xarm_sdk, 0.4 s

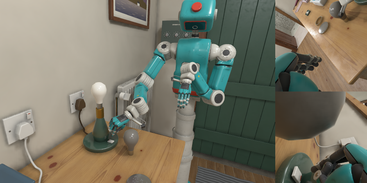R 467 -234 57, 23 -42 -88, 90 -26 36, 0, tips 14 29 53, 11 32 82, 4 29 50, -7 26 44, -15 26 39. L 254 -8 162, 0 0 -100, -100 0 0, 63, tips 10 8 81, 14 -69 82, 3 -70 83, -8 -70 80, -19 -69 68. Camera 949 75 420, -88 -37 -30, -40 92 3
right.set_servo_cartesian([467.4, -233.6, 57.3, 157.8, 18.4, 66.4])
right.set_gripper_position(0)
right.move_thumb(14.0, 28.9, 53.0)
right.move_index(11.3, 31.6, 82.2)
right.move_middle(3.7, 28.7, 49.5)
right.move_ring(-6.6, 26.3, 43.8)
right.move_little(-14.7, 25.8, 39.3)
left.set_servo_cartesian([254.0, -7.6, 162.2, 179.9, 0.1, -90.0])
left.set_gripper_position(850)
left.move_thumb(9.9, 7.6, 81.3)
left.move_index(13.9, -69.4, 82.1)
left.move_middle(2.7, -69.7, 82.7)
left.move_ring(-8.3, -70.3, 80.2)
left.move_little(-18.6, -68.6, 67.6)

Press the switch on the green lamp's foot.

right.set_servo_cartesian([467.9, -236.0, 35.7, 157.8, 18.5, 66.4])
right.move_thumb(14.6, 29.4, 52.9)
right.move_index(11.4, 32.4, 82.8)
right.move_middle(3.7, 28.7, 49.4)
right.move_ring(-6.4, 26.2, 44.5)
right.move_little(-14.5, 26.0, 39.7)
left.set_servo_cartesian([254.0, -7.5, 162.2, 179.8, 0.1, -90.0])
